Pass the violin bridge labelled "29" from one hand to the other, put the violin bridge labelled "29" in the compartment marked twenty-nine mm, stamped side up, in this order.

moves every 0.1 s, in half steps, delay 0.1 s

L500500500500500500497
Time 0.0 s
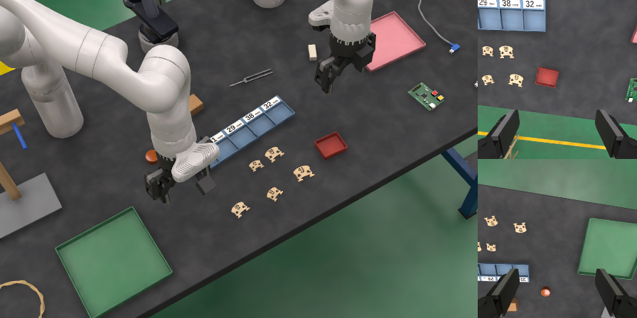C557 R455770414500600500423500437085e382668433 L535772478500600500577500563085e538667552

R498502504 L493504496500486500500
R493506510498498499493 L482510491500466500492
R490508515496496498500 L471516486500452500500e463496479
R487508516497496496500 L468518484500440500500e441490475
R487508516497496496495 L466518483500436500495e430490474
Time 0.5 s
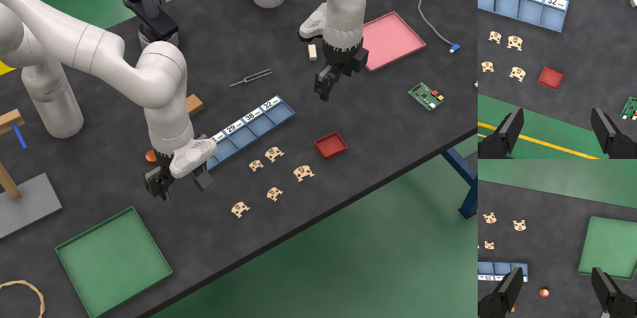C557 R454772416501600498424500435078e381666434 L531775475500600500556500583077e534667549

R487510518 L466518483500436500500e428492473
R488508519496496498500 L466518483498436499500e428496473
R487510516497496496495 L466518483498436499495e427500472
R488510519497496496500 L466520483500434500500e425504471
R486510520497496496495 L464522482500434500495e423510471
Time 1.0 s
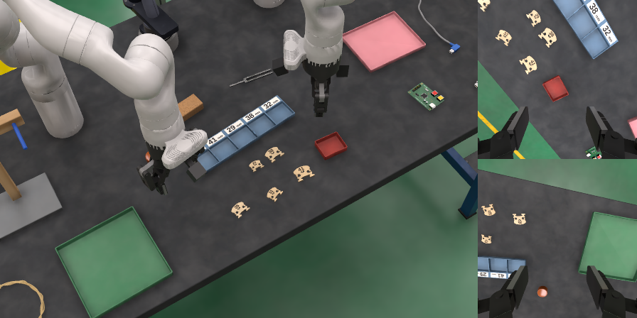C557 R450774421504600496426500433068e377663438 L521780471500600500495500600067e514665541

R486508520497496496500 L465524480498434499500e421514470
R487510518496496498500 L465524480498434499500e420518471
R487508518496496498495 L466526483500434500495e419524471
R484510519497496496500 L464526482500432500500e414530471
R487510518 L464526482501430498500e411536469
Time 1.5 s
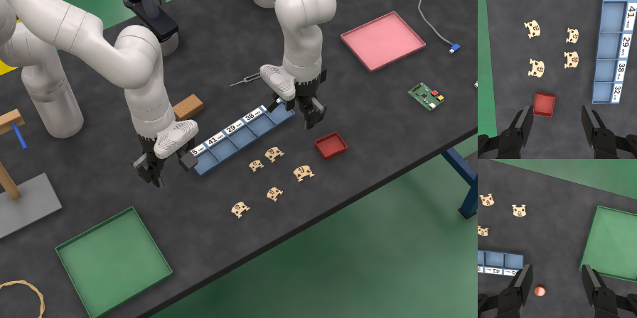C557 R446777426506600493429499430058e374660443 L511787465499600500435500576058e492670533

R488510519497496496495 L462528481501432498495e410544471
R487510518497496496500 L464530482500434500500e411552471
R487510521497496496496 L466532483500434500495e413558472
R487508518497496496500 L468534484498436499500e417566474
R487508518 L466536483498438499500e420572476
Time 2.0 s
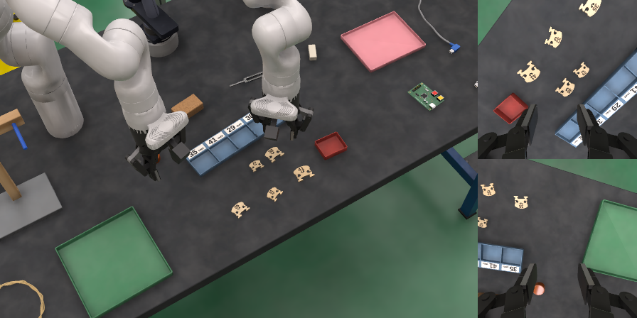C557 R443780432510599491431500427049e370658449 L501795460500600500402500519048e467684524

R488508519499496497495 L468538484500438500495e428580475
R489510517497496496500 L470542483500442500500e435586474
R488510514497496496500 L472548484500444500500e440590477
R487508516 L473552487500448500500e450588479
R491506513498498499500 L482550491500464500500e469564487
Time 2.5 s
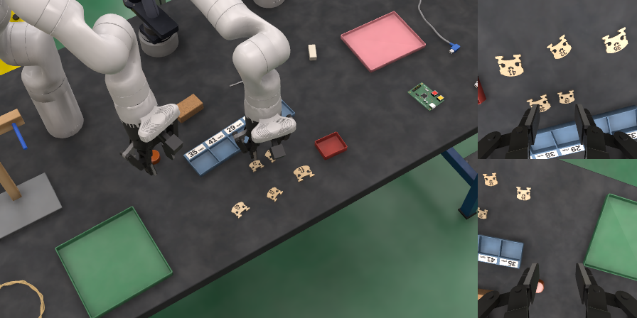C557 R439783436513599489434500425044e368655454 L492807456500600500408500462043e447706518

R493504510498498499500 L491542496500482500500e487536491
R495502506498498499497 L499522497
R499500502 L500506500499498502500
hold
L500500500
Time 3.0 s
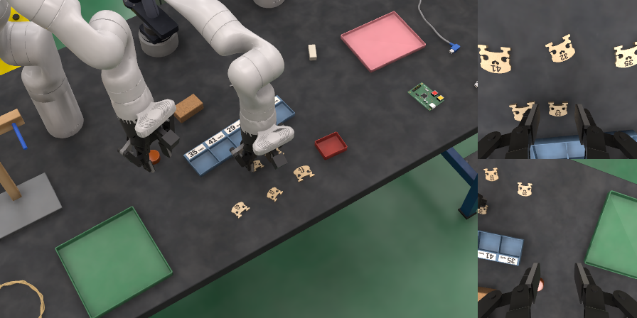C557 R438783438514598487435499424041e367654457 L490814455500600500414500449043e443716515

hold
hold
L498520499
L498540499
L499538502
L501518498498502499481
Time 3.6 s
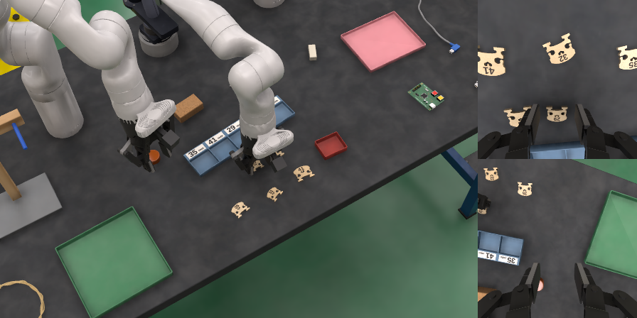C557 R438784438514598488435499424041e367654457 L489819455500600500414500450043e443718514

L500508500
L499504502500500500500
hold
L498500499500500500492
hold
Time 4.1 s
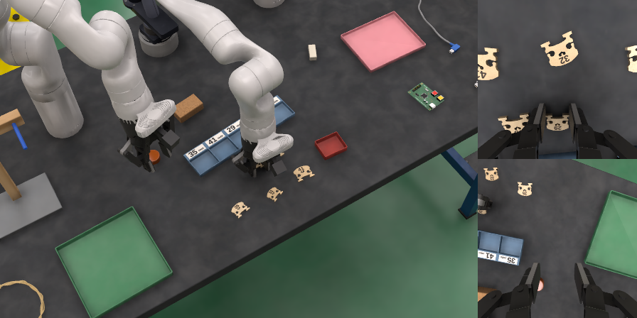C557 R438784438514598488435499424041e367654457 L490821455500600500413500450028e443719514

R502500501 L500496500500498500492
R512502508499492497500 L502476501504492502500e504496500
R524506519497484496500 L503456504505484503500
R535508529497478496500 L504454506510468507500
R544510533496474494500 L504464509514454512500
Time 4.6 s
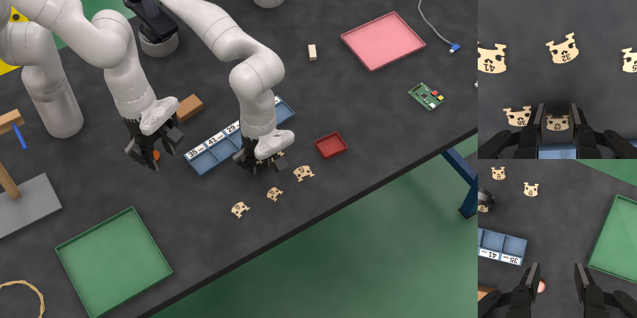C557 R441784440516598488440500420041e369655456 L490816455499600501417500444028e444718514

R549512536496470491500 L505472512515448514500e545494478
R550512538496468491500 L505478512513448515500e542496479
R552514539497468492500 L504486511511448519500e543494481
R556518539497470492500 L504488509510446521500e542490483
R562522538497470492500 L504490509508446520500e538488487
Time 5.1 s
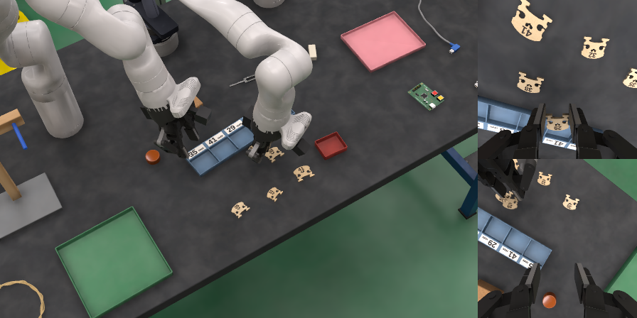C557 R454788450526596490465500406041e377657450 L491809458483598509452500412028e454715509

R566526538498468490500 L503494508506450519500e530486493
R569534532498472490500 L503496508504460515500e522488496
R571540529499476493500 L504496506501472512500e514490498
R559536521498484495500 L502498501499484506500
R538528508499492497500
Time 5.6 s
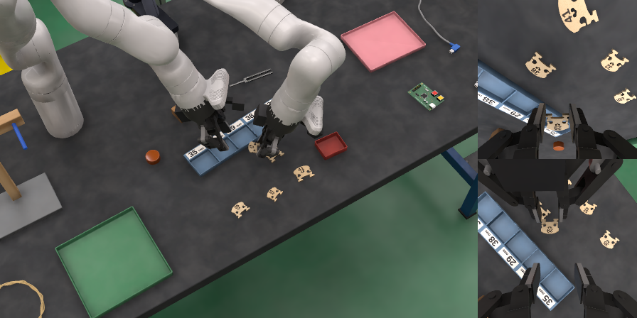C557 R473797460534594498492500400041e395664442 L492807460465594502493500400028e462712507

R521514499499498497500
R505504498
R502498501
hold
R501500498 L499500502
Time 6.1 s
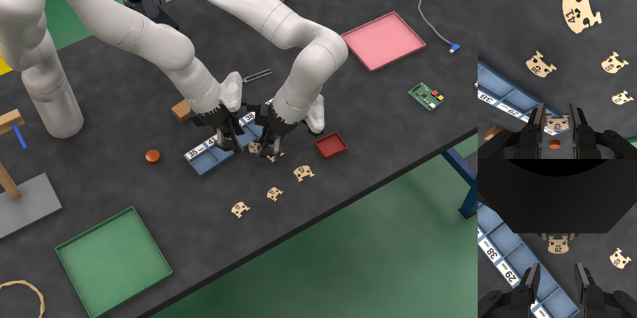C557 R478801461536593498496500400041e402667442 L492807460464593501495500400028e462712507

R513512497500498500500
R526526497500496500500
R523524498
R516514499500498500500
hold
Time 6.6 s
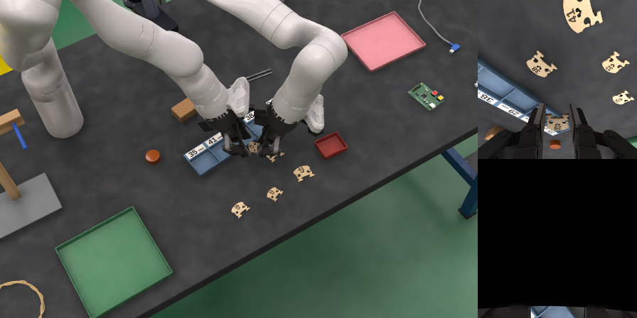C557 R482805460536593499497500400041e408670440 L492807460464593501495500400028e462712507

R503502499
hold
R500500500500500500484
hold
hold
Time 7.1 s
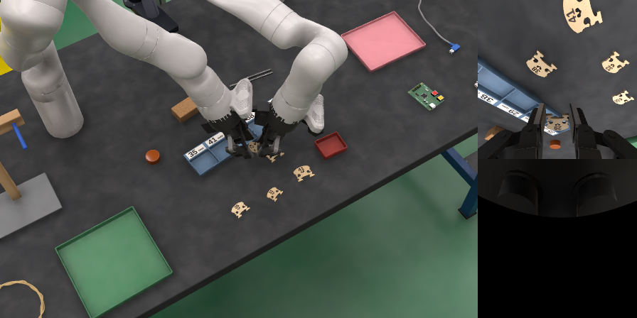C557 R484806460536593499498500400041e409671439 L492807460464593501495500400028e462712507

hold
R501498498500500500492 L500500500500500500514
hold
R500500500500500500492
hold
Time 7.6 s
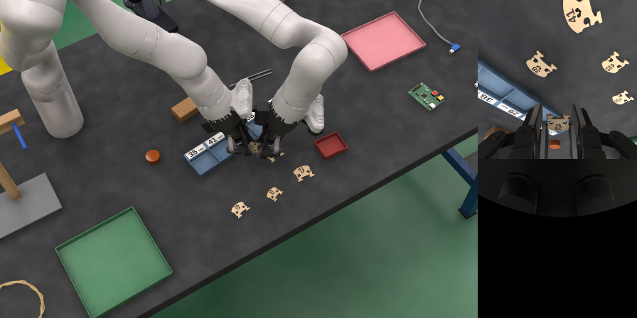C557 R484806460536593499498500400027e408671439 L492807460464593501495500400042e462712507

R499500502500502500500 L503498499
R500500504499508502500 L517484502501502498500
R498500508500514504500 L536468509501504498507
R497500514502522510500 L558454522500510496500
R495500520503530513500 L573450537499514493514e530472504
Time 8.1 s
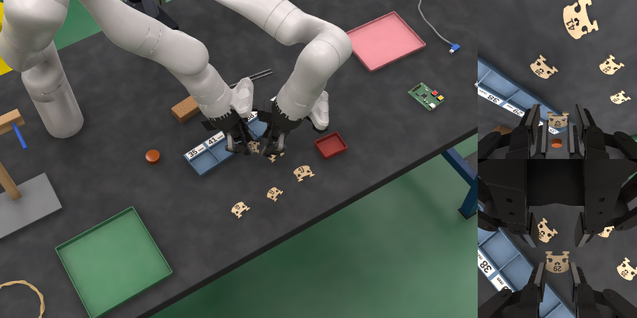C557 R483806461534594497492500400027e410670442 L496803461465594502494500400042e464709507

R495502524502532514500 L577450547498518490500e525470508
R496502522502534514500 L580454555499522488509e523468512
R493502523504532513500 L576456558499524488500e521468513
R495504524505532512500 L577458561499524488509e517466515
R497504523505532512500 L576462563497526487500e515464519
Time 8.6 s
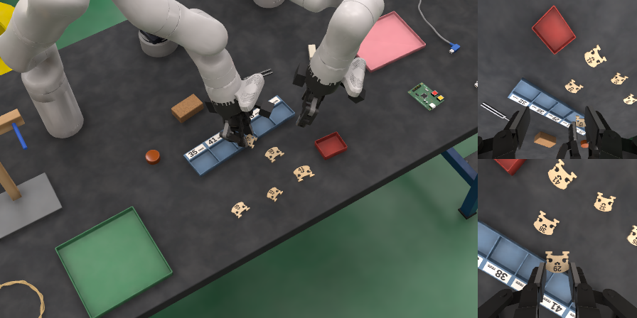C557 R482806467520598492462500407027e418671448 L517790474475597506475499403065e471700510

R495504524507532513500 L575464564497526487509e514462521
R495504524507532513500 L574464566496526487500e513460524
R496508522508532511500 L573464565496526487504e512460526
R496512522510532512500 L558472554496522489500e511468523
R494512521511532510500 L539482538497514492500e507478517
